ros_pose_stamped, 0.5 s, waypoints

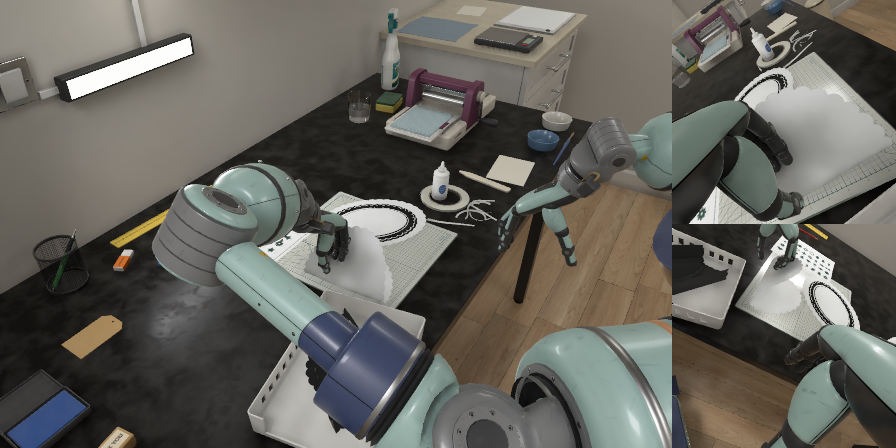R 451 -65 180, -22 -9 -97, 75 62 -23, 96, tips 15 -12 123, 21 106 124, 4 107 125, -13 107 122. L 620 258 74, -5 -3 -100, -74 67 2, 30, tips 15 -24 124, 21 -69 125, 4 -69 125, -13 -69 122. Camera -210 395 773, 80 -14 -59, -18 -98 -1
right_pose: {position: {x: 0.4512, y: -0.0646, z: 0.1797}, orientation: {x: -0.427, y: -0.896, z: 0.090, w: 0.078}}
right_gripper: {position: 0.0960}
right_thumb: {thumb_x: 0.0153, thumb_y: -0.0119, thumb_z: 0.1229}
right_index: {index_x: 0.0210, index_y: 0.1060, index_z: 0.1241}
right_middle: {middle_x: 0.0039, middle_y: 0.1065, middle_z: 0.1253}
right_ring: {ring_x: -0.0127, ring_y: 0.1068, ring_z: 0.1217}
left_pose: {position: {x: 0.6202, y: 0.2578, z: 0.0741}, orientation: {x: 0.406, y: -0.913, z: 0.005, w: 0.031}}
left_gripper: {position: 0.0301}
left_thumb: {thumb_x: 0.0150, thumb_y: -0.0238, thumb_z: 0.1245}
left_index: {index_x: 0.0210, index_y: -0.0686, index_z: 0.1254}
left_middle: {middle_x: 0.0043, middle_y: -0.0692, middle_z: 0.1255}
left_ring: {ring_x: -0.0128, ring_y: -0.0688, ring_z: 0.1216}

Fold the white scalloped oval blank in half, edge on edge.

right_pose: {position: {x: 0.4517, y: -0.0639, z: 0.1796}, orientation: {x: -0.427, y: -0.896, z: 0.091, w: 0.079}}
right_thumb: {thumb_x: 0.0149, thumb_y: -0.0122, thumb_z: 0.1230}
right_index: {index_x: 0.0210, index_y: 0.1064, index_z: 0.1238}
right_middle: {middle_x: 0.0038, middle_y: 0.1070, middle_z: 0.1255}
right_ring: {ring_x: -0.0129, ring_y: 0.1071, ring_z: 0.1218}
left_pose: {position: {x: 0.6194, y: 0.2988, z: 0.0681}, orientation: {x: 0.425, y: -0.902, z: -0.045, w: 0.069}}
left_gripper: {position: 0.0117}
left_thumb: {thumb_x: 0.0161, thumb_y: -0.0443, thumb_z: 0.1197}
left_index: {index_x: 0.0210, index_y: -0.0568, index_z: 0.1231}
left_middle: {middle_x: 0.0044, middle_y: -0.0642, middle_z: 0.1241}
left_ring: {ring_x: -0.0128, ring_y: -0.0631, ring_z: 0.1216}
